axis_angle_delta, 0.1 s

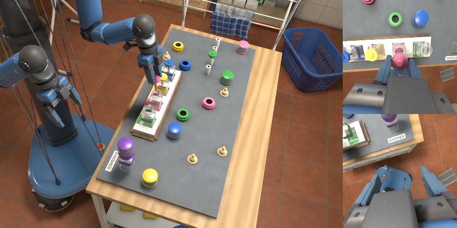R 375 -55 1082, 28 16 -95, 48 -88 0, 94. L 386 295 1053, 23 8 -97, 36 -93 1, 38. Base. Camera 1055 -232 1950, -44 42 -80, 62 78 7

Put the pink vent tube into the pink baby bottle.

right position: 0.0 0.0 0.0
left position: 0.5 0.1 -2.3; rotation: -0.16 0.99 0.00 3.4; gripper: 3.3
base: 0.0 0.0 0.0
